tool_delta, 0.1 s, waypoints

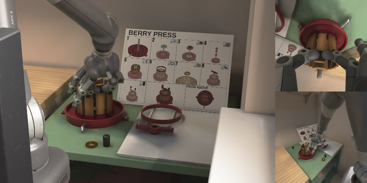R -122 558 1453, -9 89 44, -93 7 -35, 4, tips 0 -17 158, 30 95 176, 0 11 160, -30 94 176. Base. Camera 683, 0 36 93, 100 -1 0

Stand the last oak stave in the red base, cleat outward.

R500500501499500500496t500505497i500501500m500493496 B500500500
